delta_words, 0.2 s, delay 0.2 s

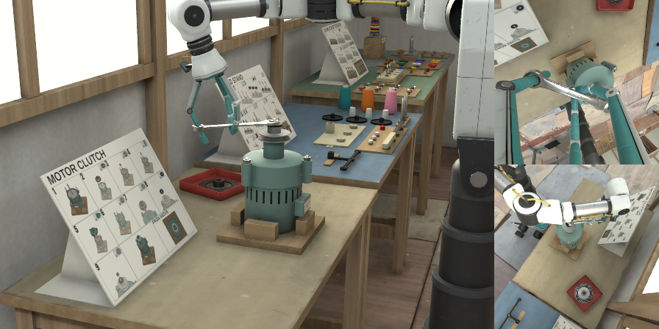R -36 417 1636, 32 94 9, 90 -33 28, 40, tips 0 -67 200, 2 2 199, -8 0 198. Base. Camera 696, 0 29 96, 100 -1 0

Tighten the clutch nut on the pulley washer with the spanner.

R right 1 up 1 away 20 cw 11 close 15t500502500i498500499m505499499 B500500500
